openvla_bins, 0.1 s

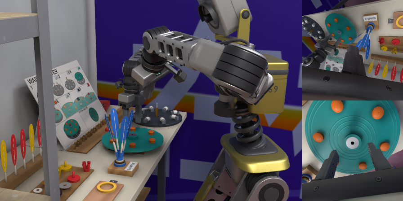R -72 83 1463, -1 96 28, 59 -22 78, 61. L -11 -20 1108, -13 63 77, -71 48 -51, 0. Base. Camera 582, 1 -96 -28

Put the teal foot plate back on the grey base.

128 135 130 128 128 128 131 128 128 128 128 128 128 0 128 128 128
